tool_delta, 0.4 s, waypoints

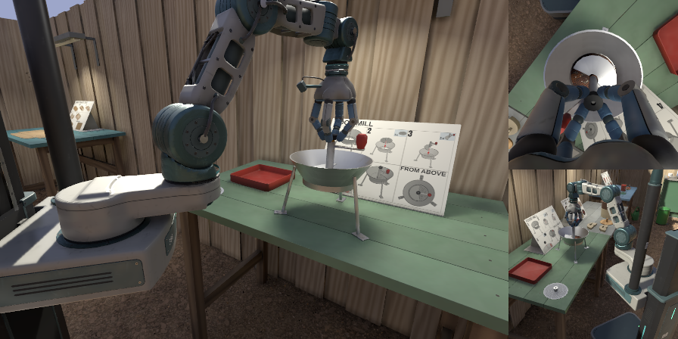R 221 122 740, 0 100 0, 57 0 82, 26, tips 0 -22 157, 23 0 157, 0 23 157, -22 0 157. Base. Camera 373, 0 29 96, 100 1 0

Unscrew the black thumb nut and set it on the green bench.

R500499500500500397485t500525486i465500478m500465477r534500478 B501500499
